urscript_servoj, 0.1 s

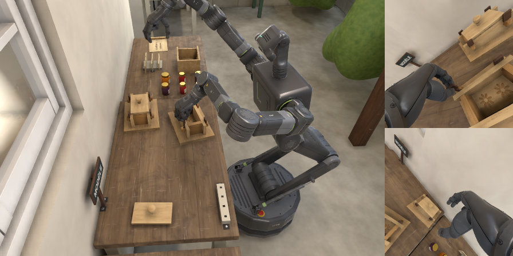R joints 147 33 -96 58 -77 93 -163, 558 -247 422, 0 1 -100, 99 17 0, 69, tips 15 5 125, 24 89 126, 6 89 125, -10 40 66, -21 39 59. L joints 121 19 -94 105 72 -87 86, 504 3 134, 2 5 -100, -100 1 -2, 3, tips 15 -37 125, 23 -56 125, 7 -55 126, -10 -43 56, -22 -42 51. Torso joints 183. Base. Camera 693 1004 1035, -16 -71 -69, -97 23 -1
servoj([2.5721, 0.5836, -1.6758, 1.0131, -1.3374, 1.6169, -2.8377]) # right
rq_move(71) # right
set_thumb([0.015, 0.005, 0.125]) # right
set_index([0.024, 0.089, 0.126]) # right
set_middle([0.006, 0.089, 0.125]) # right
set_ring([-0.010, 0.040, 0.066]) # right
set_little([-0.021, 0.039, 0.059]) # right
servoj([2.1180, 0.3287, -1.6410, 1.8367, 1.2647, -1.5207, 1.4967]) # left
rq_move(247) # left
set_thumb([0.015, -0.037, 0.125]) # left
set_index([0.023, -0.056, 0.125]) # left
set_middle([0.007, -0.055, 0.126]) # left
set_ring([-0.010, -0.043, 0.056]) # left
set_little([-0.022, -0.042, 0.051]) # left
set_torso([0.183])
set_base([0.000, 0.000, 0.0000])

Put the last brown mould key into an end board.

set_ring([-0.010, 0.040, 0.065]) # right
set_little([-0.022, 0.040, 0.059]) # right
servoj([2.0939, 0.3303, -1.6561, 1.8523, 1.2366, -1.5108, 1.5175]) # left
rq_move(255) # left
set_thumb([0.017, -0.053, 0.119]) # left
set_index([0.022, -0.050, 0.122]) # left
set_middle([0.006, -0.046, 0.122]) # left
set_ring([-0.010, -0.042, 0.056]) # left
set_base([0.000, 0.000, -0.0002])
